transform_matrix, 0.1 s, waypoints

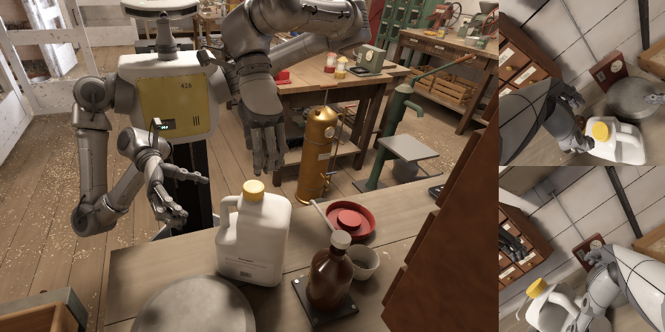R 545 -5 1092, 48 81 -34, 87 -48 7, 104, tips 8 -21 127, 25 124 128, 7 124 128, -11 125 124. L 600 111 1215, -1 0 -100, -100 0 1, 69, tips 12 -9 134, 25 -94 136, 6 -94 135, -11 -94 131. Camera 1030 -42 1516, -77 26 -58, 31 95 1
right matrix: 0.108 0.872 0.477 0.545 0.324 -0.484 0.813 -0.005 0.940 0.067 -0.335 1.092; gripper: 0.104; thumb: 0.008 -0.021 0.127; index: 0.025 0.124 0.128; middle: 0.007 0.124 0.128; ring: -0.011 0.125 0.124
left matrix: 0.000 -1.000 -0.005 0.600 -1.000 0.000 0.000 0.111 0.000 0.005 -1.000 1.215; gripper: 0.069; thumb: 0.012 -0.009 0.134; index: 0.025 -0.094 0.136; middle: 0.006 -0.094 0.135; ring: -0.011 -0.094 0.131

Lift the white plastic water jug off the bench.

right matrix: 0.038 0.822 0.569 0.537 0.065 -0.570 0.819 0.019 0.997 0.006 -0.075 1.057; thumb: 0.007 -0.021 0.127; middle: 0.007 0.124 0.129
left matrix: 0.001 -1.000 -0.001 0.599 -1.000 -0.001 -0.002 0.112 0.002 0.001 -1.000 1.216; thumb: 0.012 -0.008 0.134; middle: 0.006 -0.093 0.135; ring: -0.011 -0.096 0.131
